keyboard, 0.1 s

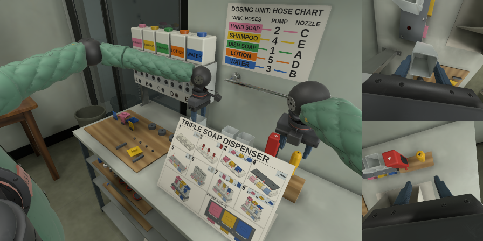R 349 410 501, 22 94 25, 73 1 -68, 57. L 80 499 826, -1 100 0, -67 -1 -74, 55. Base. Camera 669, 0 52 85, 100 0 0

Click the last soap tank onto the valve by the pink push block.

L> d24 r4 w2 x10
